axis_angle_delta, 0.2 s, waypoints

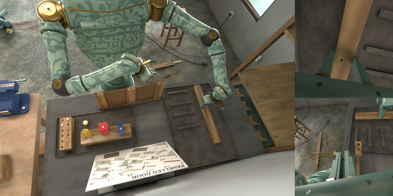R 320 165 287, -16 69 -70, 98 20 -2, 6. L 505 501 67, -1 -1 -100, -9 -100 1, 39. Base. Camera 741 -69 961, -38 22 -90, 28 95 11

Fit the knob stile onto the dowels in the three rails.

right position: -0.3 4.2 -1.7; rotation: 0.01 -0.36 0.93 2.7; gripper: 0.0
left position: 0.0 0.0 0.1; rotation: 0.34 -0.94 0.06 0.2; gripper: 2.9
